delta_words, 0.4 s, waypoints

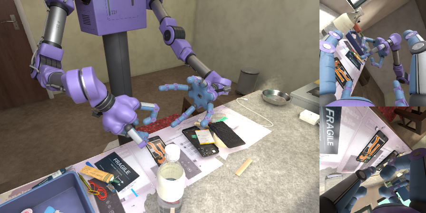R -50 426 492, 55 81 21, 76 -59 28, 15, tips 0 0 179, 34 0 132, 0 34 132, -35 0 132. L 83 358 582, -74 -4 -68, 20 -97 -15, 195, tips 0 110 179, 110 0 179, 0 -110 179, -110 0 179. Camera 547, 0 53 85, 100 0 0

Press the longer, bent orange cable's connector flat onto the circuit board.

done
